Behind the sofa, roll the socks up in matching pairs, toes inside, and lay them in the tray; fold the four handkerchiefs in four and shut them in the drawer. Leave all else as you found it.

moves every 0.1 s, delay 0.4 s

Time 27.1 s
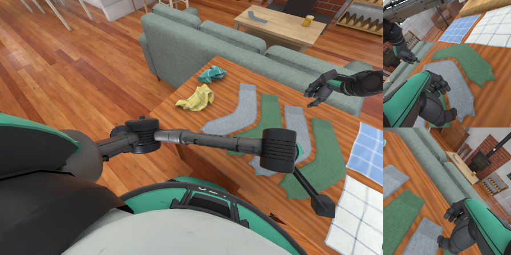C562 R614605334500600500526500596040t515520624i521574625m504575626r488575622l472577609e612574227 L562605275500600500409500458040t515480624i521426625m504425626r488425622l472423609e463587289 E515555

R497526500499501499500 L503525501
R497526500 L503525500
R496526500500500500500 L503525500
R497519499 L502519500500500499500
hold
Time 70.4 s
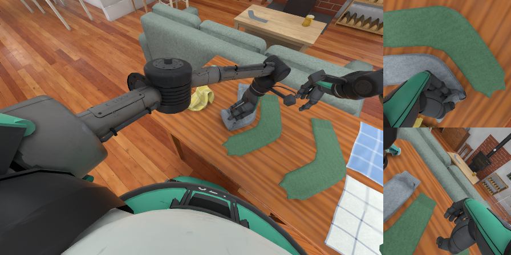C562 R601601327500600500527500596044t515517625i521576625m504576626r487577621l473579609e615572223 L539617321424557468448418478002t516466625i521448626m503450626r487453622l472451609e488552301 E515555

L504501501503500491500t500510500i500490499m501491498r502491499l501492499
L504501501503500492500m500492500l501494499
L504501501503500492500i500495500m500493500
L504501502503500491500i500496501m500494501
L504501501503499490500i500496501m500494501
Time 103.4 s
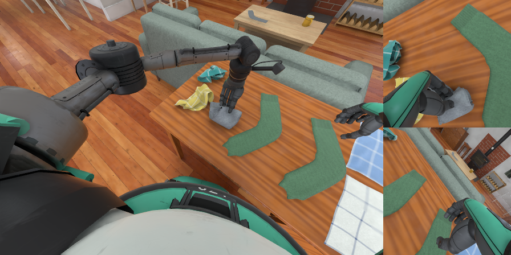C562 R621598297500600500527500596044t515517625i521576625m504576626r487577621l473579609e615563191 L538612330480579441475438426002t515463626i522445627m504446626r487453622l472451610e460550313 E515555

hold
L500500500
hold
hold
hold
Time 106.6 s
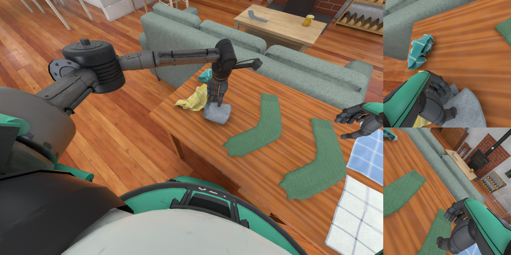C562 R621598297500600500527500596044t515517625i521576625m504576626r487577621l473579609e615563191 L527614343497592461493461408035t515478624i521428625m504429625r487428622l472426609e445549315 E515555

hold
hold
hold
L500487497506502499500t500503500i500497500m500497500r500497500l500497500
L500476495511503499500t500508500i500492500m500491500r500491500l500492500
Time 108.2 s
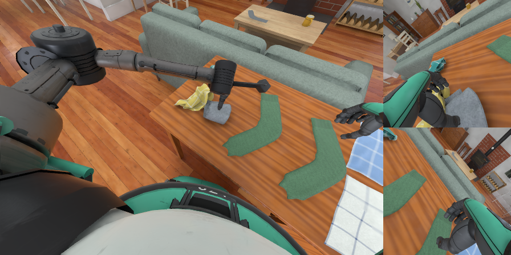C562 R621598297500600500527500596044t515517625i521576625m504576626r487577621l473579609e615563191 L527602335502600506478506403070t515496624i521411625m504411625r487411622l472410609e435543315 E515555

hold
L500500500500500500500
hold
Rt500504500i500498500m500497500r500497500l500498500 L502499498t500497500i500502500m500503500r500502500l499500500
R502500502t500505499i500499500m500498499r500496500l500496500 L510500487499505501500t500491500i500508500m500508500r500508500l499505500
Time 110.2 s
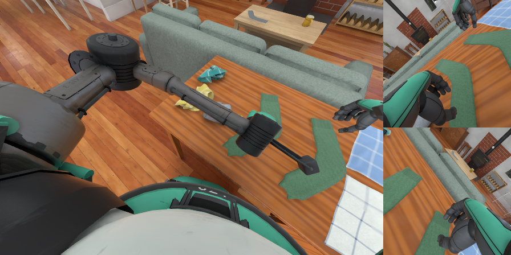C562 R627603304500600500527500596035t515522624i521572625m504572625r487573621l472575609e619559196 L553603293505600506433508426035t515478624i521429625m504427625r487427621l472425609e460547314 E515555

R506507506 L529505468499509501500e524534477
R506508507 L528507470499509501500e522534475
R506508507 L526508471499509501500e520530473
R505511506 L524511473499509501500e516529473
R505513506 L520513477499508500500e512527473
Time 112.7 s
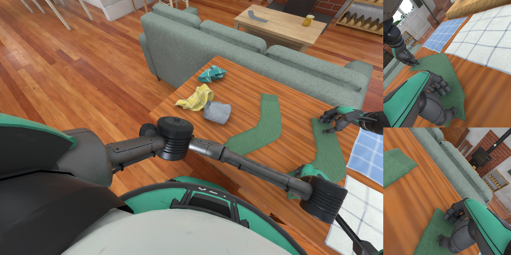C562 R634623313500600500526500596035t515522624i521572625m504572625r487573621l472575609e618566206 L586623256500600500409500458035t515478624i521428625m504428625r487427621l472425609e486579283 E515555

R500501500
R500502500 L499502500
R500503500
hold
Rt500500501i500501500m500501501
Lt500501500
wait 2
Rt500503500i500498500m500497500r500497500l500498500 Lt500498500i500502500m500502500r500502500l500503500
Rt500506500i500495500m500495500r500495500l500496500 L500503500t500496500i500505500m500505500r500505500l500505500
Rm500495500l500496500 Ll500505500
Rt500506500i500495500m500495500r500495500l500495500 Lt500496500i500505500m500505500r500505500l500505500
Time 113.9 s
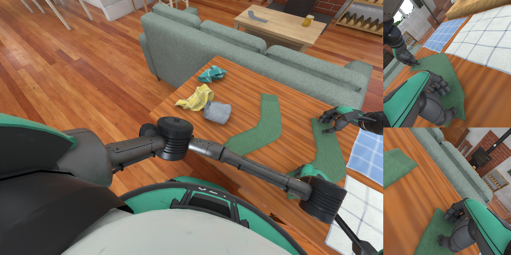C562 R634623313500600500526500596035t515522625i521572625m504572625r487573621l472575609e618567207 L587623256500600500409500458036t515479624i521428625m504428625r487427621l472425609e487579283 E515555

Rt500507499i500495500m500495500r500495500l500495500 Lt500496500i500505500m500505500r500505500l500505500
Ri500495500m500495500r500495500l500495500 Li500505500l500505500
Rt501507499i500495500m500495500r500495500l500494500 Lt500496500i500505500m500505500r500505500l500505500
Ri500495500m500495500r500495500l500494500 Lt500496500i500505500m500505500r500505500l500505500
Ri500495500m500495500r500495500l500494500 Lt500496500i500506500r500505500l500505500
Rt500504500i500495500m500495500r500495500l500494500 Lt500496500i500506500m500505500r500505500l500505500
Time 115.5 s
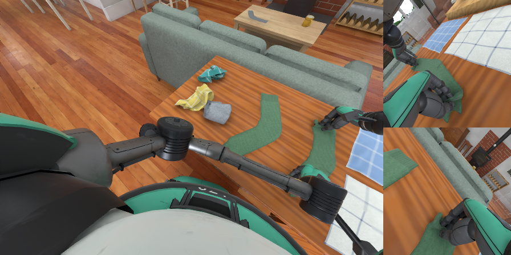C562 R634623313500600500526500596004t515533626i521553626m504551626r487551622l472552610e618566207 L587623256500600500409500458003t515464624i521446626m504447625r487448622l472447609e487579283 E515555

Rt505536483 Lt503467484i497520491m501510494
Lt504464481i497522489m501511494
R500503500m501492496 Li498522490
L500502500t504465482
hold
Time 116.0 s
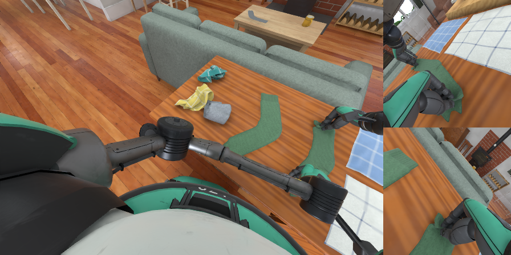C562 R634623313500600500526500596000t515537625i520549625m504548625r487547622l473549610e618566207 L587623256500600500409500458000t515462626i521449626m504450626r487453622l472451609e487579283 E515555

hold
L500503501
hold
hold
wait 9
R499491499 L500491502e500502498
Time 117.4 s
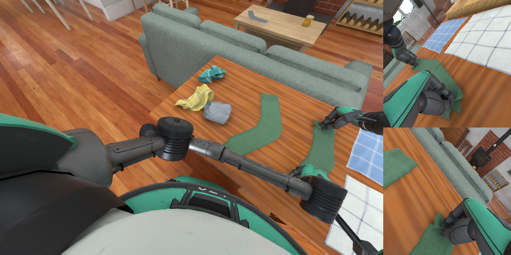C562 R634623313500600500526500596000t515537625i521549625m504548625r487547622l473549610e618566206 L587623256500600500409500458000t514460625i522449626m503452625r487453622l472451609e487579283 E515555

R497479497 L501479504e502499499
R497470497 L502471505
R496469497 L502470505
R496470497500500499500 L501471505
R495470499 L499472505e506485511
R492470501 L497470507e505476520
R489469504 L495469510e504470524
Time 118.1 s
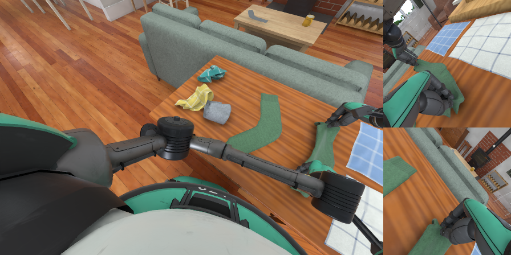C562 R633614312500600500526500596000t515537625i521549625m504548625r487547622l473549610e619563204 L587614258500600500409500458000t514460624i522449626m503452625r487453622l472451609e487579283 E515555

R486470506 L493470511e501468525
R485473508 L490473511t505467483e498468524
R485479510 L488479512e494472522
R485484512 L487484512e491476519
R483489513500501501500 L485489513e487479518
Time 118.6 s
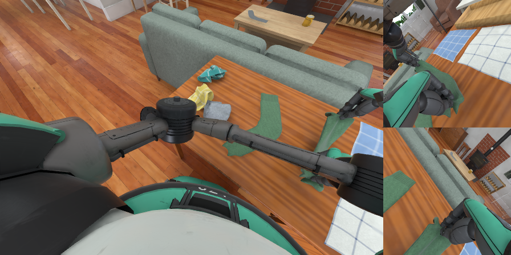C562 R629598312501600500527499596000t515537625i521549625m504548625r487547622l473549610e622556204 L586598261500600500409500458000t514460624i522450626m503452625r487453622l472451609e489569290 E515555

R481491515 L482491515e484479519
R479493517500500500500 L479493517e479476520
R477495519 L476494519500500501500e476480519
R475495521 L474495521e472490516
R475498520 L475498521e471499513
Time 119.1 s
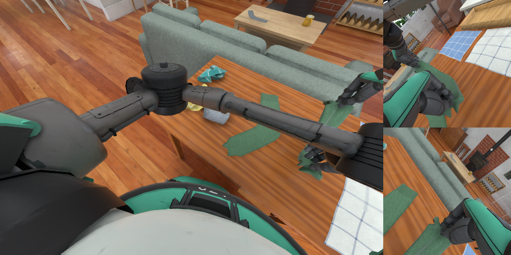C562 R622590318500600500527500596000t515537625i521549625m504548625r487547622l473549610e623556211 L580589267500600500409500458000t514459624i522450626m503452625r487453622l472451609e485555302 E515555

R484498514 L484498514e481499507
hold
hold
hold
hold
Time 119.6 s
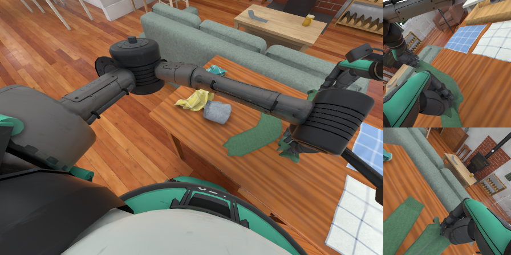C562 R608586329500600500527500596000t515537625i521549625m504548625r487547622l473549610e620563224 L567586278500600500409500458000t514459624i522450626m503452625r487453622l472451609e472547311 E515555

hold
hold
hold
hold
hold
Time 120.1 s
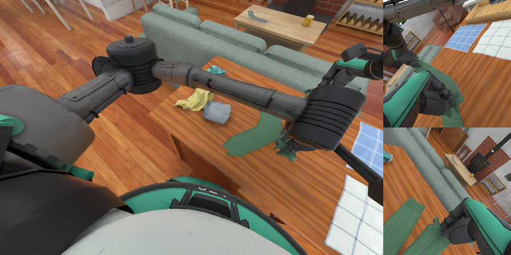C562 R608587329500600500527500596000t515537625i521549625m504548625r487547622l473549610e619564226 L566586279500600500409500458000t514459624i522450626m503452625r487453622l472451609e470547312 E515555

hold
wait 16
R490501508 L490502508
R480503516 L481504516
R477506518 L479507518
R481509515 L482509515
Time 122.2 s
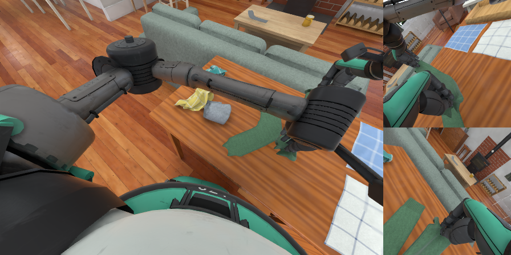C562 R608587329500600500527500596000t515537625i521549625m504548625r487547622l473549610e619564226 L566586278500600500409500458000t514459624i522450626m503452625r487453622l472451609e470547312 E515555

R487515510 L487515510500501500500
R492520507 L492520507
R494525505 L494525505
R493528506 L493528505
R492528506 L492527506e488509498
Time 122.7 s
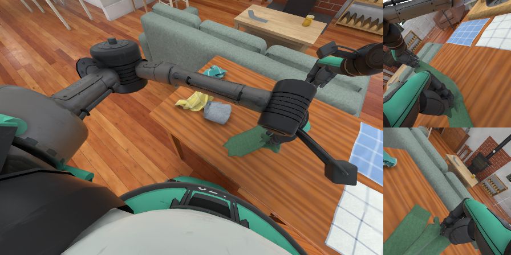C562 R599590336500600500527500596000t515537625i521549625m504548625r487547622l473549610e615568234 L558590285500600500409500458000t514459624i522450626m503452625r487453622l472451609e460549313 E515555

R491525507 L491526507e487507499
R490524508 L490524508
R490524509 L489524509
R489523509 L489523509
R488523509 L489523509
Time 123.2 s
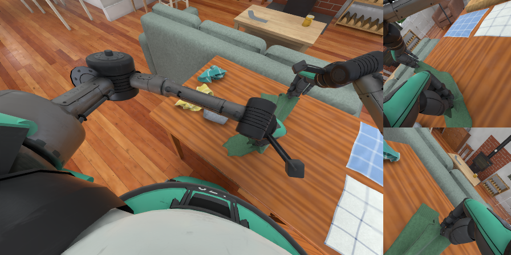C562 R595604340500600500527500596000t515537625i521549625m504548625r487547622l473549610e611573235 L554604289500600500409500459000t514459624i522450626m503452625r487453622l472451609e453555313 E515555

R488523509 L489522509
R489521509 L490519508
R493513506 L493512504
hold
L499501500
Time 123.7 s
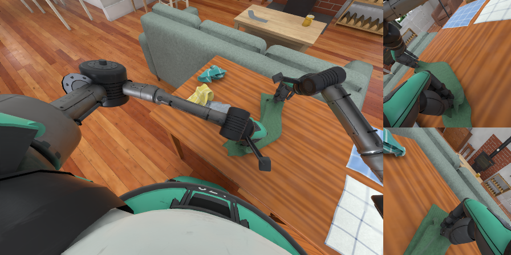C562 R590615344500600500527500596000t515537625i521549625m504548625r487547622l473549610e606578238 L549615293500600500409500459000t514459624i522450626m503452625r487453622l472451609e446559312 E515555

hold
Lt505468484i497520491r500499500
R500501501t503523490i500493497m500501498r499507501l498505501 L499501499t504479490i498511495m501501498r500493501l499494501
R501502502t501500497i500510500m500510499r499516501l497517501 L499502499499499499500t502503498i499490501m501489500r499481502l498484501
R501503502t500484500i500520501m500523502r500524500l498525500 L498502499t501519500i499480501m500477502r500475500l500476500
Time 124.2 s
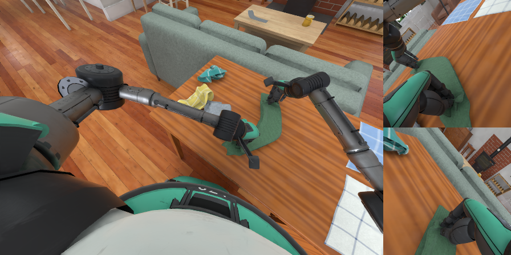C562 R587621346500600500527500596000t515537625i521549625m504548625r487547622l473549610e603580240 L546621295500600500409500459000t514459624i522450626m503452625r487453622l472451609e442561311 E515555

R501502502t500477501i499522499m500519501r500518500l501519499 L498502499t502522500i499475499m501480500r500481500l501478499
R501501502t500478501i500518499m500514500r501509499 L498501498t501520501i500477497r501492498
R502501502t500490500i500508499m500508499r501506499l502505499 L498501498t500508500i500483496m500491499r501495499
R501501503t500496500 L497500498i500491498m500493500
R501500503 L497500499i500501500m500496500r500497500
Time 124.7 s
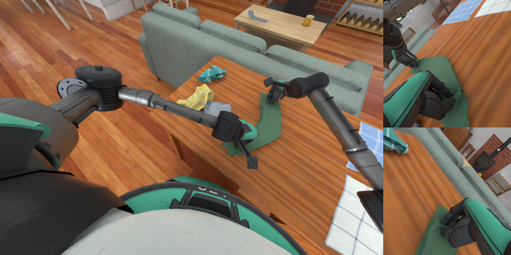C562 R587622347500600500527500596016t515532624i521562626m504563626r487566622l470568611e603580241 L545622295500600499409500458015t515468624i521440627m504437626r487433623l471433610e441561310 E515555

R501499503 L497500499i500505502e499497501
R501500503t500501500l500501500 L497500499t500494500i500502502r500502500l500502500
R501500503 L497500499t501487498i500503501m500503500
R501500503t500505499i500499500r500496500l500496500 L496500498t501481496i500506499m500505499
R501500503500501500500t500510499i500497500m500498500r500495500l500495500 L496500498r500502500l500502500
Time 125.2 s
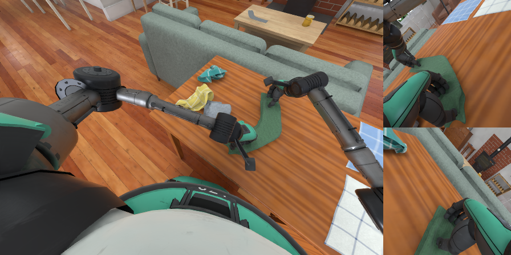C562 R588622349500600500527500596043t515516624i521574625m504575625r488574621l472576609e602580242 L544622294501600499409500458043t515481624i521421624m504425625r488425621l472423609e440562310 E515555

R501500503t501515498i500494500m500497500 L496500498t500494499m500504500r500503500l500503500
R501500504t501513498i500495499m500496499l500498500 L496500498t500502502i500500501r500504500l500504500
R501500504t500507499m500497500r500497500l500497500 L497500499t499506503
Rt500501500i500498500m500497500r500496500l500496500 L498500499r500503500l500503500
Rt499497501i500500501l500496500 Lt500503501m500501500r500503500l500503500
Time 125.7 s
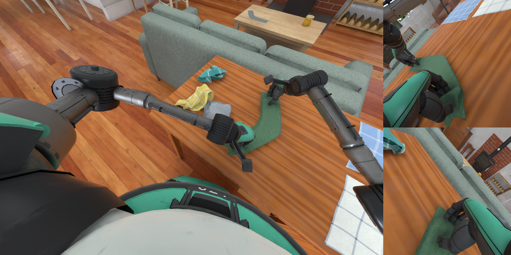C562 R588622350500600500527500596036t515522624i521572625m504574625r488571621l472573609e601580243 L542622293501600499409500458019t516463621i521428624m504429624r488428621l472426609e439561310 E515555

Rt500496501r500497500l500497500
Rr500498500l500497500 Lt500502501
Rt500498501r500498500
Lt500502500
R500497500t500498500 L500498500t500501500
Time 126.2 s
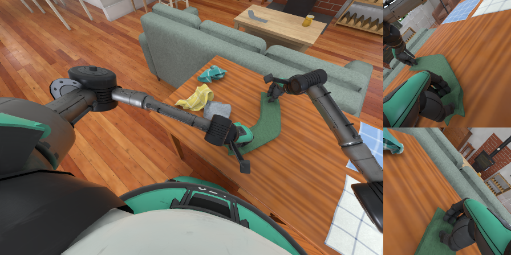C562 R589622351500600500527500596024t515530623i521568625m504569625r488566621l472568609e601580244 L541622293501600500409500458024t515468624i521427625m504431625r488433621l472431609e437561310 E515555

R500486499t500498500m500499500r500499500 L499488500501500499500t500502500m500501501
R501475498500499500500l500499500 L498478499502500497500t500504500i500502500m500500501r500498500l501498500
R503471496e510490499 L497478499503500495500t500505500i500503500r500496500l501496500
R504474494t500493500i500506500m500506500r500510500l500511500 L496485498504500493500
R506477490l500511500 L495490498504500492500l500498500
R509479486r500510500l500510500 L494492497504500491500
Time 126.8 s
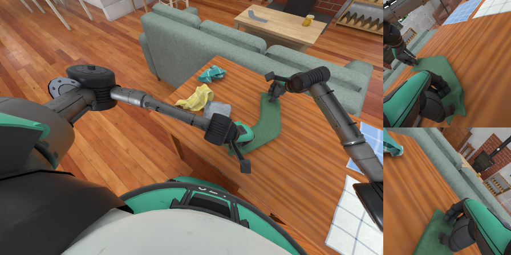C562 R589619351500600500527500596027t515526624i521568625m504569625r488564621l472566609e601579244 L540619293502600500409502458027t515471624i521428625m504431625r488434621l472432609e437561310 E515555

R512482481i500502500 L493494496504500491500
R515484476 L492496496504500491500
R517486472 L491497496504500491500
R518489471 L491498496503500492500
R512494481 L494499497502500495500
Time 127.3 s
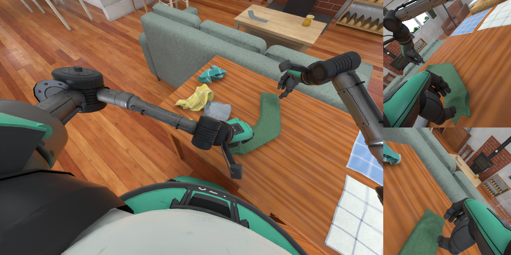C562 R592606346500600500527500596039t515520624i521573625m504574625r488574621l472576609e607575242 L539612292516598508410517459030t515475624i521431625m504431626r488430621l473428609e430561308 E515555

hold
hold
R500500501
hold
hold
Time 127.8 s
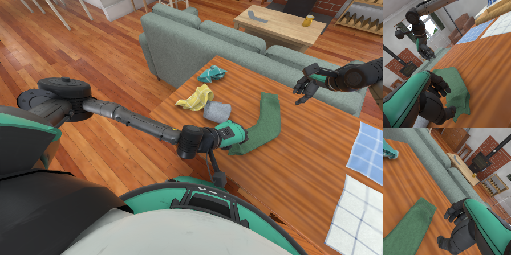C562 R600601334500600500527500596040t515519624i521574625m504574625r488575621l472577609e614571230 L535610291528595513413530460030t515476624i521431625m504431626r488430621l473428609e420564304 E515555

R510499486 L503505503498500504500t500498500i500501500m500501500r500503500l500502500e508495506
R520498472 L506511507497501507500t501489498i500506499m500503499e516493510
R525497466 L508513507496501509500t500498500i500501500m500501500l500502500
R524498466500500501500 L507512505496500509500t501489498i500506499m500504499
R524497467 L505510505497500508500t499504501i500499500m499500500
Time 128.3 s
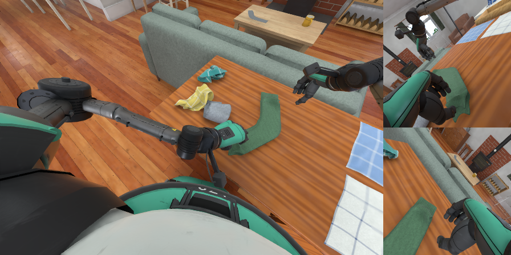C562 R600601334500600500527500596040t515519624i521574625m504574625r488575621l472577609e614571230 L535611290527595513413530460030t515476624i521431625m504431626r488430621l473428609e420564303 E515555

R523497468 L503509504498500506500
R520497472 L502507502498500504500m500499500
R517497476500499500500e501480474 L502506501498500503500
R516498477e491512475 L502506501498500503500t500501500
R522499472 L502507501498500504500
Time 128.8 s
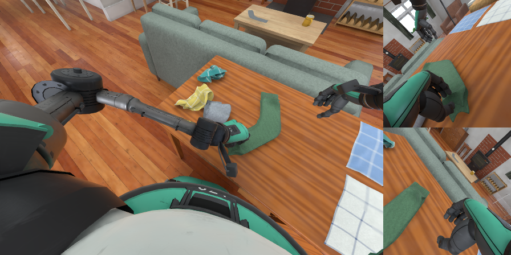C562 R612600318500600501527500596040t515519624i521574625m504574625r488575621l472577609e622558211 L538617293514599506410515459017t516467623i521436625m504434625r488433621l473430609e428561308 E515555

R522498473 L502505500499500504500
R513499483499500500500
L500501500
hold
hold
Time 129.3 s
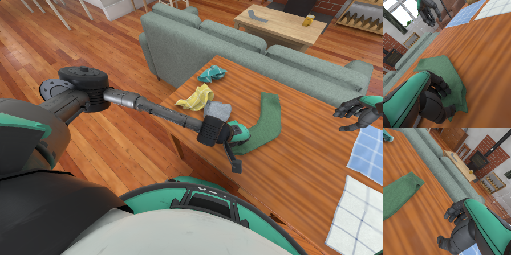C562 R625598302500600501527499596040t515519624i521574625m504574625r488575621l472577609e621554195 L539621294506600502409506459025t515473624i521433625m504433625r488433621l473430609e432561309 E515555

hold
L500499499
hold
R500500500 L500501500
L500502500
L500503500
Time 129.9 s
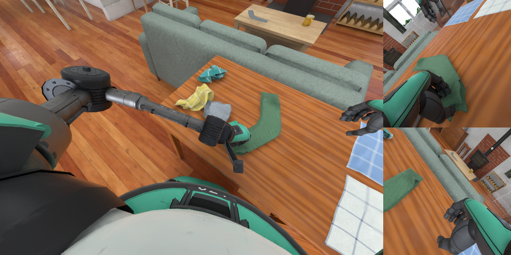C562 R627598299500600500527500596040t515519624i521574625m504574625r488575621l472577609e618557192 L539622294505600502409505459025t515473624i521433625m504433625r488433621l473430609e434561309 E515555

L500503500
L500503500
Li501500501
Li501499501m500499501
Lt501498500r500503500l500504500
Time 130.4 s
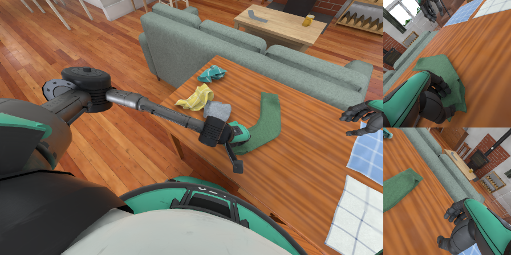C562 R627598299500600500527500596040t515519624i521574625m504574625r488575621l472577609e618557192 L539622294505600502409505459025t515473624i521434625m504433625r488433621l473430609e434561309 E515555

Lt501493499i500501500m500501500r500505500l500506500
Lt501491498i500502499
Lt500495499m500501500r500503500
Lt500499500i500501500r500502500
Lt500503501i500500501l500501500
Li500499501
Lr500501500l500501500
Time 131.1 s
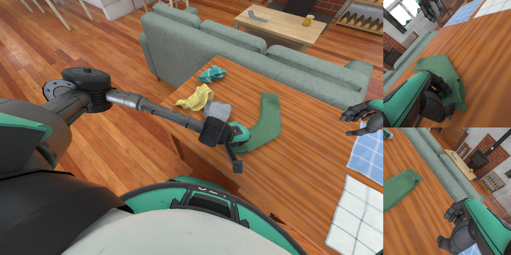C562 R627598299500600500527500596040t515519624i521574625m504574625r488575621l472577609e618557192 L539622294505600503409506459018t516468623i521435625m504434625r488437621l472435609e434562309 E515555

Lm500501500l500501500
Lt500496499i500502499m500502500
Lt501490497i500506498m500504499
Lt501483495i500509498m500505499
L499503499t501486495i500508498
Lt501491497m500503500r500501500l500501500
Lt501493498i499506499m500503500r500502500l500502500
hold
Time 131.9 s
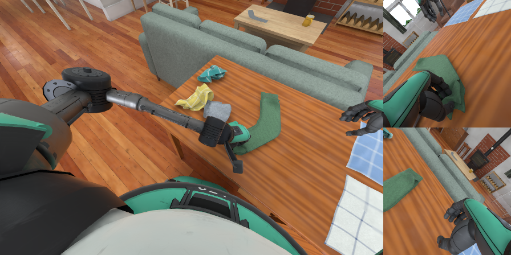C562 R627598299500600500527500596040t515519624i521574625m504574625r488575621l472577609e618557192 L539622294505600503409506459013t516465623i521437624m504436625r488440621l472438609e434562309 E515555

L499503500t501493497i499507498m500503499r500503500l500502500
Lt501491497i500508498m500504499l500503500
L499503500r500502500
hold
Lt502490496i500509497m500503499r500502500l500501500
Ll500501500
Lm500503499
hold
Lt501489496l500501500
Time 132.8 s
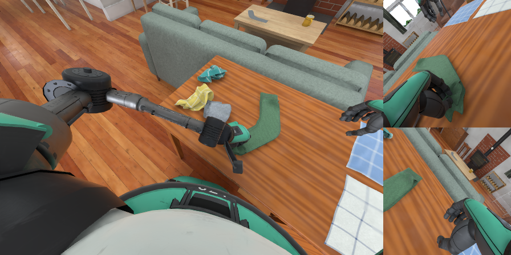C562 R627598299500600500527500596040t515519624i521574625m504574625r488575621l472577609e618557192 L539623294505600503409506459000t516456621i521441625m504443624r488444621l472442609e434562309 E515555

Lr500501500
Lm500503499
hold
hold
Lt502481491i499514495m501506498
Lt503478489i499516494
Lm500506498
Lt503477488m500507497r500501500l500501500
Li498517493
hold
Lr500501500
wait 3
L501498501498500506500
L502496502495500511500
L503494503494499513500
L503492502494499513500
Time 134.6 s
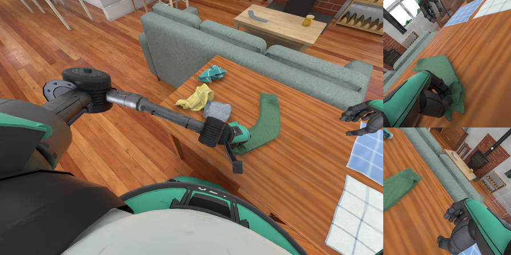C562 R627598299500600500527500596040t515519624i521574625m504574625r488575621l472577609e618557192 L539622294506600502409506459000t515455622i520441625m504445624r488447622l472445609e434562309 E515555

L503490501495500513500
L503491501495500512500
L502494501497500508500
hold
hold
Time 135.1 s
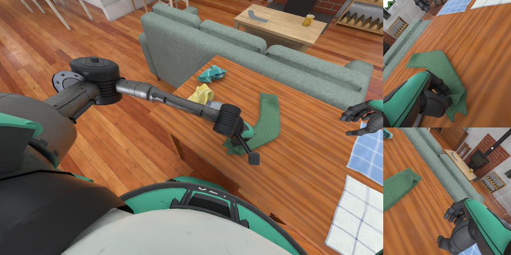C562 R627598299500600500527500596040t515519624i521574625m504574625r488575621l472577609e618557192 L540620294486599494410485459000t515456622i520441625m504445624r488447622l472445609e442557312 E515555

hold
hold
hold
hold
hold
hold
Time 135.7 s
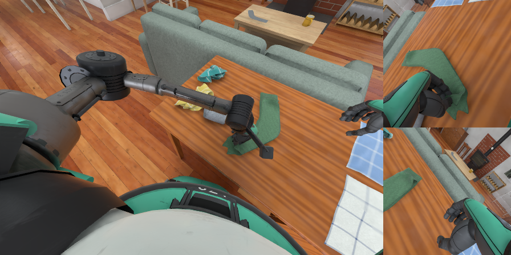C562 R627598299500600500527500596040t515519624i521574625m504574625r488575621l472577609e618557192 L540618294477597490412475460000t515456622i520441625m504445624r488447622l472445609e448554313 E515555

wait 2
L504496502497500506500
L508493503495500511500
L511492504494500513500
L512495505494501514500l500501500
L513497506494501513500
L514499506494500512500
L515502506495500511500
L516505506496500510500
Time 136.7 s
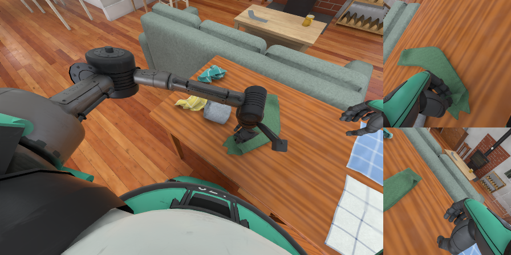C562 R627598299500600500527500596040t515519624i521574625m504574625r488575621l472577609e618557192 L542615295465592484416462461000t515456622i520441625m504445624r488447622l472445609e455553313 E515555

L518509507496500510500
L518511508496500509500
L512507505498500505500
hold
hold
